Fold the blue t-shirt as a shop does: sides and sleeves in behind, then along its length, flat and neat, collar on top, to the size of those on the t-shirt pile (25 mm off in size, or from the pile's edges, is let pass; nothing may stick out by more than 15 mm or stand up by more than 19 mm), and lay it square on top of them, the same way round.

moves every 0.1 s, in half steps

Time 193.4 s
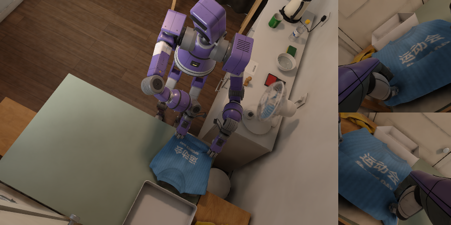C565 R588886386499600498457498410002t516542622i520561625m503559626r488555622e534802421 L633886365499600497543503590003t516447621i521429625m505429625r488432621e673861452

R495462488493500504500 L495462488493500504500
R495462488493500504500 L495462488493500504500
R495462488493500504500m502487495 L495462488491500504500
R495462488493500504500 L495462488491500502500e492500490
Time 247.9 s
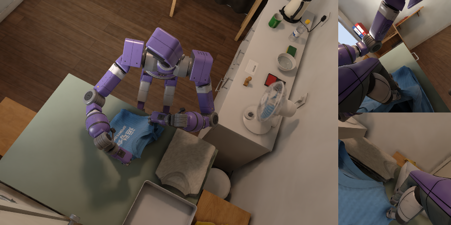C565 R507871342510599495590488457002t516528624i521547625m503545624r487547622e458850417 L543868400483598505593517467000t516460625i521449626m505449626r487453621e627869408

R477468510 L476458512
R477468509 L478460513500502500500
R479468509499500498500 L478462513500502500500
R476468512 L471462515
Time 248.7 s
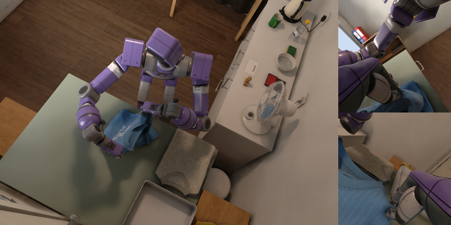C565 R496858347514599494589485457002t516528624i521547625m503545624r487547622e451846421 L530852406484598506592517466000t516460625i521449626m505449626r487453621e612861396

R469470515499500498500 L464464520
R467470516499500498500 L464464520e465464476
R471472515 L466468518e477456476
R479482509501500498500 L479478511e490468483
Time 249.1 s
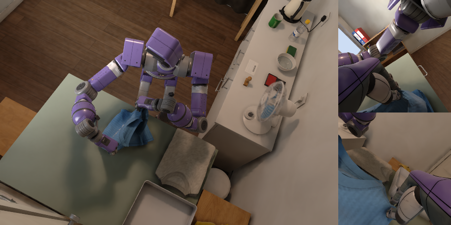C565 R490852350515599493589483457002t516529624i521547625m503545624r487547622e448843424 L523845410484599505592517465000t516460625i521449626m505449626r487453621e605853391

R493494502
L500500500
hold
hold
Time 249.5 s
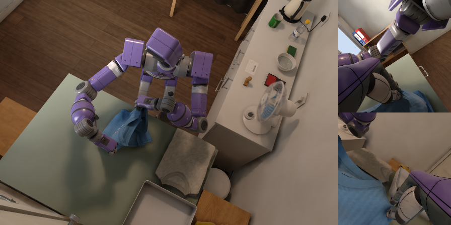C565 R489852350516598493589483457002t516529624i521547625m503545624r487547622e447843424 L522844410483598506592518466000t516460625i521449626m505449626r487453621e604852391

hold
hold
hold
hold
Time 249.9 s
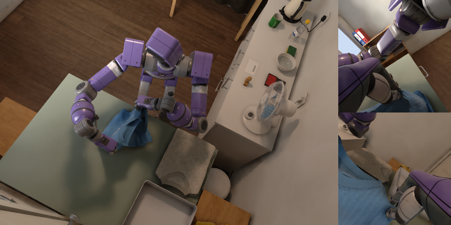C565 R489852350516599493589483457002t516529624i521547625m503545624r487547622e447843424 L522844410483598506592518466000t516460625i521449626m505449626r487453621e604852391

hold
hold
hold
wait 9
R517514492501500502500 L515514491
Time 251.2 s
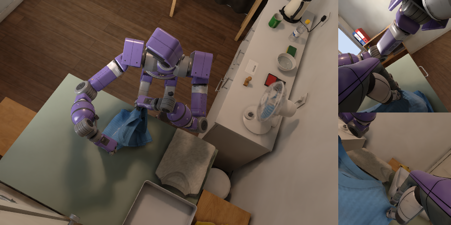C565 R489852350516599493589483457002t516529624i521547625m503545624r487547622e447843424 L523845410483598506592518466000t516460625i521449626m505449626r487453621e604852391

R533530484501500504500 L529528483
R544540481501500504500 L539536479
R542538480501500504500 L538536481
R540538481503500505500 L538536483
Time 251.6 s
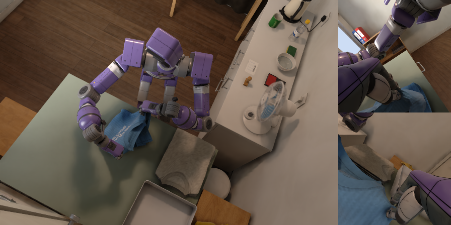C565 R498860346512599494589486457002t516529624i521547625m503545624r487547622e452846421 L530852406483598506592518466000t516460625i521449626m505449626r487453621e613857394

R540538481 L536534482
R542540480503500505500 L536536480
R540540479 L536536480
R533540484501500504500 L531532485
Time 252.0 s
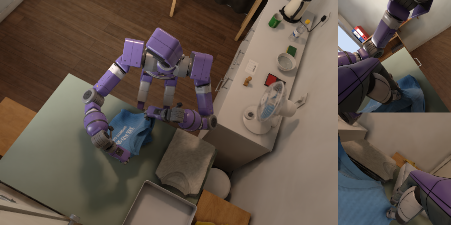C565 R506869342509599496590490457002t516529624i521547625m503545624r487547622e457848417 L538859402483598506592518466000t516460625i521449626m505449626r487453621e622862399

R525546490501500504500 L523528490
R521548491501500504500 L519526490501498498500
R520546489501500502500 L519524490
R521548489501500502500 L521524491500498500500
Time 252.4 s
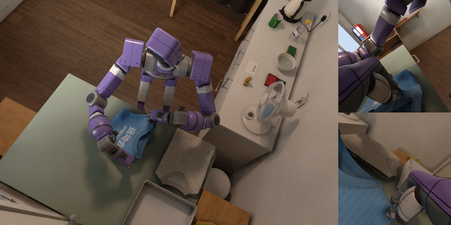C565 R511879340507600497590493457002t516528624i521547625m503545624r487547622e461852416 L542865400484598506593517467000t516460625i521449626m505449626r487453621e628864403

R521548491501500504500 L520526493500496500500
R523548490501500504500 L520526493
R521546489501500504500 L519526492500498500500
R521548489 L519526490500498500500
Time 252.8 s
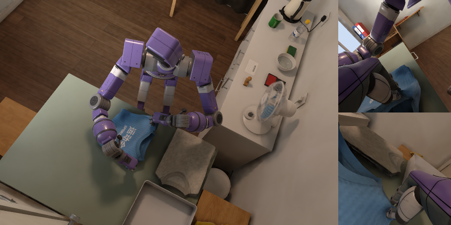C565 R515887338504600498590495457002t516528624i521547625m503545624r487547622e466855414 L546870399483598506593518468000t516460625i521449626m505449626r487453621e633866408

R521548489501500502500 L519526490
R523548491503500505500e521506491 L521524491500498500500
R521544491t503536485i497481490m502492495r500501500 L519524492500498500500
R512528493t502525492i499494497m501502499r499509501 L512516495
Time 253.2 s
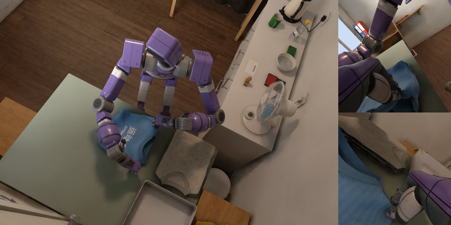C565 R520898336502600500590498457003t516529624i521547625m504546625r487547622e471857412 L550876397483598506594518470000t516460625i521449626m505449626r487453622e637868412

Rt500501499i500519503m499523502r498522502
Rt499482501i501535502m499533503r498533501
Rt499475501i499533499m500533500r501528499
Rt499477500i499522497m501520498
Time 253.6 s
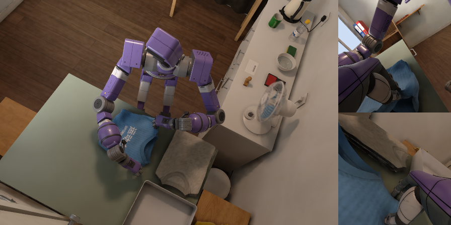C565 R520899336502600499590498457052t515513625i521580626m503580627r486580623e471857412 L550876397483598505594518470000t516460625i521449626m505449626r487453622e638868412

Rt500491499i499508498r502508498
Rt500499500r501503499
Rt500501500
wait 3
R500498500
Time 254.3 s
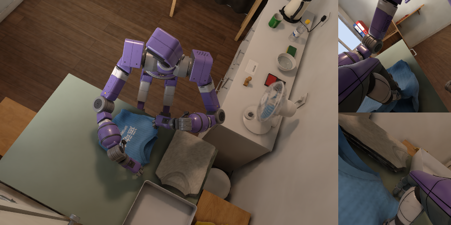C565 R520899336502600499590498457060t515509624i521585625m504585625r487585621e471857412 L550876397483598505594518470000t516460625i521449626m505449626r487453622e638868412

hold
R500498500
R500498500
hold
R500498500
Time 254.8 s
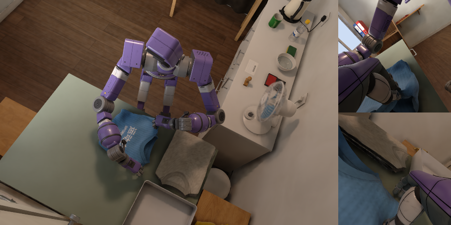C565 R520898336502600499590498457060t515509624i521585625m504585625r487585621e471857412 L550876397483598505594518470000t516460625i521449626m505449626r487453622e638868412

R500498500
hold
R500496500
R501484502501500502500
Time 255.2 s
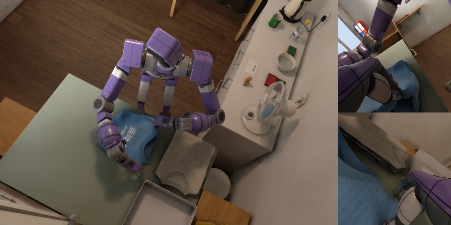C565 R520898336502600499590498457060t515509624i521585625m504585625r487585621e471857412 L550876397483598505594518470000t516460625i521449626m505449626r487453622e638868412

R503472503503500505500
R503466505503500505500
R503466505503500505500
R503466503503500505500
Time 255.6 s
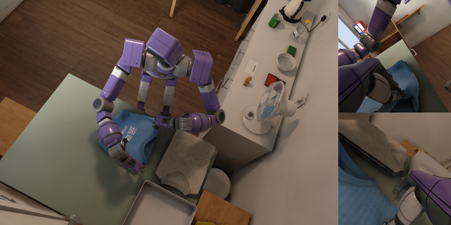C565 R520891336498600501590502457061t515509624i521585625m504585625r487585621e471854411 L550876397483598505594518470000t516460625i521449626m505449626r487453622e638868412

R503466503503500505500
R503464503503500505500
R503466505502500507500
R503464503503500505500
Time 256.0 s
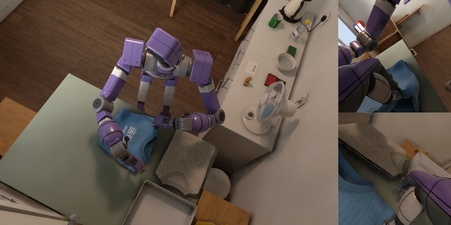C565 R521884337494600503590507457061t515509624i521585625m504585625r487585621e471850408 L550876397483598505594518470000t516460625i521449626m505449626r487453622e638868412

R503468503503500505500
R501478502
hold
hold
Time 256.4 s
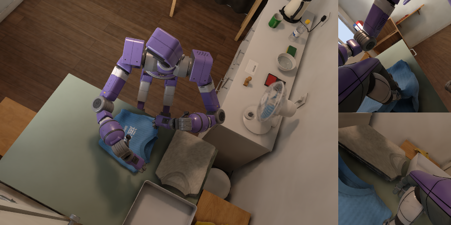C565 R521880338492600504590509457061t515509624i521585625m504585625r487585621e471848407 L550876397483598505594518470000t516460625i521449626m505449626r487453622e638868412

hold
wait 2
L498488501
L496478501
L493468502
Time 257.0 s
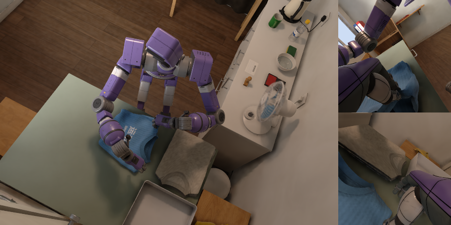C565 R521880338492600504590509457061t515509624i521585625m504585625r487585621e471848407 L550873397483598505594517470000t516460625i521449626m505449626r487453622e637867411

L491462504500502500500
L488456505
L488456505500502500500
L488454505
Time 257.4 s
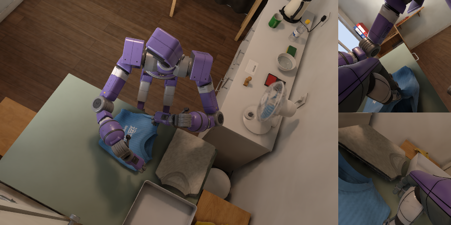C565 R521880338492600504590509457061t515509624i521585625m504585625r487585621e471848407 L548864398483598505593517469000t516460625i521449626m505449626r487453622e634864406

L489454503500502500500
L491456504500502500500
L491458504
L493464504500502500500
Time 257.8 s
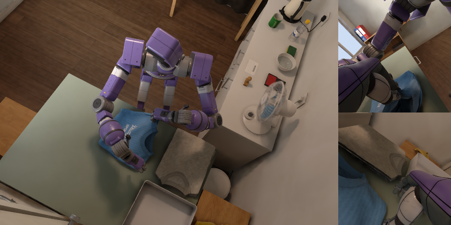C565 R521880338492600504590509457061t515509624i521585625m504585625r487585621e471848407 L546855399483598505593517468000t516460625i521449626m505449626r487453622e630859400

L493472502
L496484501
hold
hold
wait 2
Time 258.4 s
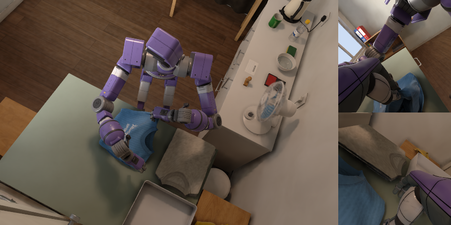C565 R521880338492600504590509457061t515509624i521585625m504585625r487585621e471848407 L545852399484598506593517467000t516460625i521449626m505449626r487453622e628857398

hold
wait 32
R507496506503502505500i500499500m500499500
R512494511504504509500t500501500m500500501r500499500
R519490515505504512500m500499500
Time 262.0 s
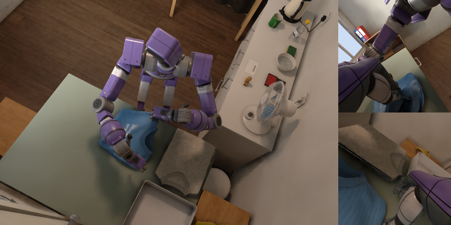C565 R522879339489599506589512456060t515509624i521584625m504584625r487585621e472848407 L545852399484598506593517467000t516460625i521449626m505449626r487453622e628857398

R520488518509504515500
R522486518510504517500t500505500i500497500m500498500
R524486521510506519500t500502500i500498500r500499500
R524484521510506517500t500505500i500497500
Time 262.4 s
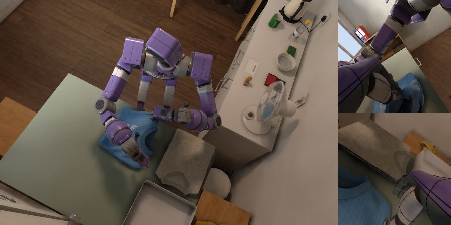C565 R526876343478597512585525454055t515512624i521582625m504583625r488584621e475845404 L545852399484598506593517467000t516460625i521449626m505449626r487453622e628857398

R522486520510506517500t499500500i500500501r500499500
R519488515507504514500t500499500m500499500r500499500
R515492512505504512500
R508494508
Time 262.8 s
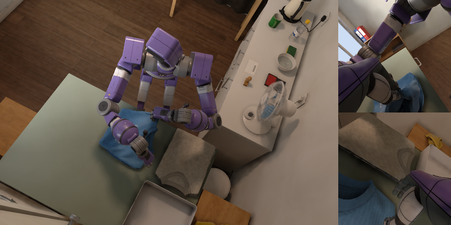C565 R529874347468593518580537453055t515512624i521582626m504582625r488583621e479842401 L545852399484598506593517467000t516460625i521449626m505449626r487453622e628857398

Ri500500499
hold
hold
hold
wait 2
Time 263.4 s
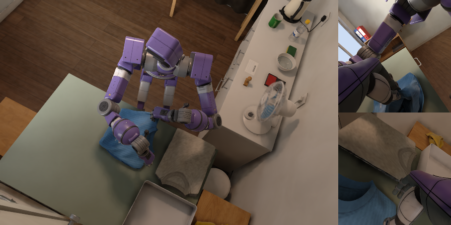C565 R530873347468593519580538453055t515512624i521582625m504582625r488583621e480841401 L545852399484598506593517467000t516460625i521449626m505449626r487453622e628857398

R506516500500502500500t500501500i500499500r500499500
R512530501500504500500
R516536500500506500500t500505500i500497500m500498500r500499500
R516536500500506500500t500501500i500498500r500499500
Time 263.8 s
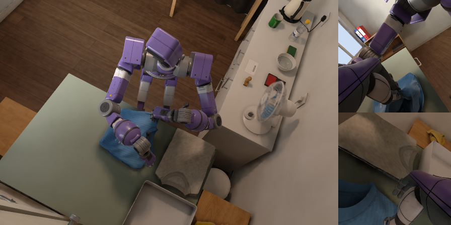C565 R532879347468593520578538450051t515514624i521580625m504581625r488582622e481844401 L545852399484598506593517467000t516460625i521449626m505449626r487453622e628857398

R515536500500506500500t500505500i500497500r500499500
R513536499500506500500t500499500i500500501r500498500
R515536500500506500500m500499500
R514536502500504500500t500498500r500499500e505510503
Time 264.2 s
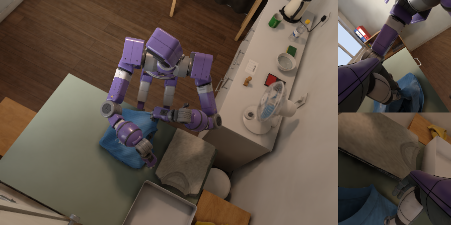C565 R535887347469593522576538447050t515515624i521580626m504580625r488580622e483847402 L545852399484598506593517467000t516460625i521449626m505449626r487453622e628857398

R510530503i500499500
R501522502500502500500
R498522501
R498522501
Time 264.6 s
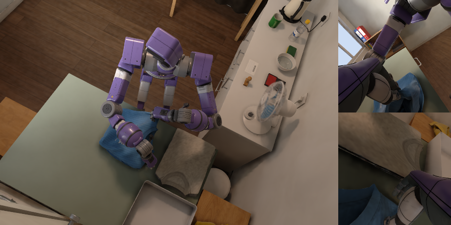C565 R536892348469592522575538446050t515514624i521579626m504579625r488580622e483849403 L545852399484598506593517467000t516460625i521449626m505449626r487453622e628857398

R497522503
R499520504
hold
R500504500
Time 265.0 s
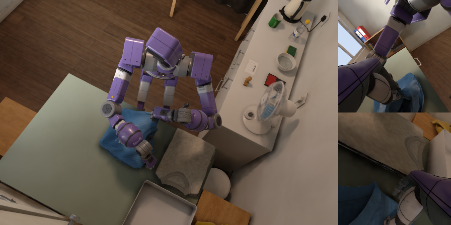C565 R535895348469592522575538446050t515514624i521579626m504579625r488580622e483851404 L545852399484598506593517467000t516460625i521449626m505449626r487453622e628857398

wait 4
Rt500503500i500496500m500497500r500497500
Rt500505500i500494500m500495500r500495500
Ri500494500m500495500r500495500
Rt500504500i500493500m500495500r500495500
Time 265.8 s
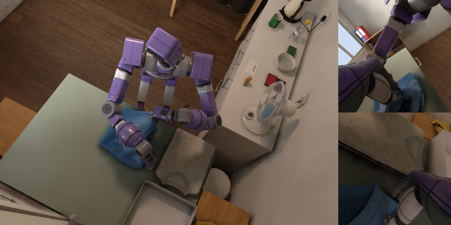C565 R535895348469592522575538446041t515518624i521574626m504575625r488576622e483851404 L545852399484598506593517467000t516460625i521449626m505449626r487453622e628857398

Rt500504500i500493500m500495500r500495500
Rt500504500i500493500m500495500r500495500
Rt500504500i500493499m500495500r500495500
Rt500504500i500493499m500495500r500495500
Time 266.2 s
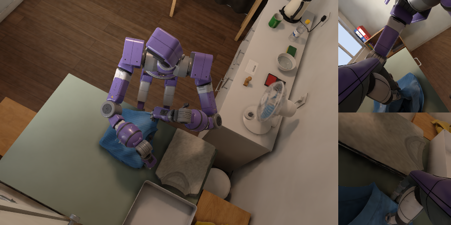C565 R535895348469592522575538446030t515522624i521566626m504569625r488570622e483851404 L545852399484598506593517467000t516460625i521449626m505449626r487453622e628857398

Rt500504500i500493500m500495500r500495500
Rt500504500m500495500r500495500
Rt500505500i500495500m500495500r500495500
Rt500505500i500494500m500495500r500495500
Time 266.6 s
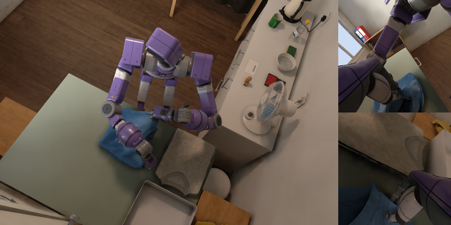C565 R535895348469592522575538446020t515526624i521559626m504564625r488564622e483851404 L545852399484598506593517467000t516460625i521449626m505449626r487453622e628857398

Rt500505500i500494500m500495500r500495500
Rt500505500i500494500m500495500r500495500
Rt500505500i500493499m500494500r500495500
Rt499505500i500493499m500494500r500495500
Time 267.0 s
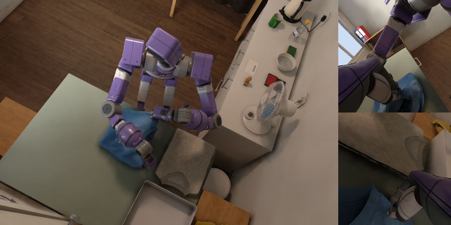C565 R535895348469592522575538446006t516533625i521552626m504557626r488558622e483851404 L545852399484598506593517467000t516460625i521449626m505449626r487453622e628857398

Rt499505500m500494500r500495500
Rt500506500m500494500r500495500
Rt500507500m500494500r500495500
Rt500508499m500495499r500495500
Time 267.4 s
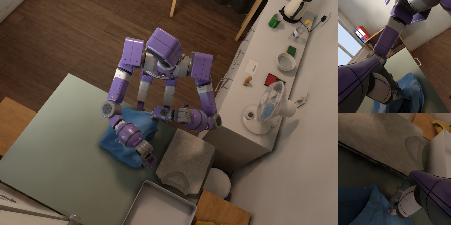C565 R535895348469592522575538446000t515536625i521550625m504550626r488551622e483851404 L545852399484598506593517467000t516460625i521449626m505449626r487453622e628857398

Rt500508499r500495500
Rt502517494i499492497m501494497
Rt504530487i498485493m501491495
Rt506539480i498478490m501487493
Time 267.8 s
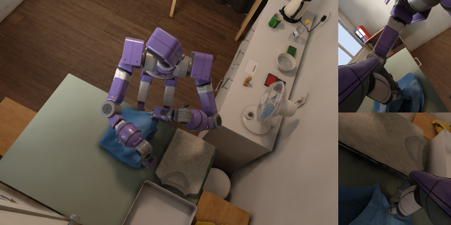C565 R535895348469592522575538446000t514538625i522550625m504549626r488547622e483851404 L545852399484598506593517467000t516460625i521449626m505449626r487453622e628857398

Ri496479490
Ri494481491
Ri496480490
hold
Rt505538480
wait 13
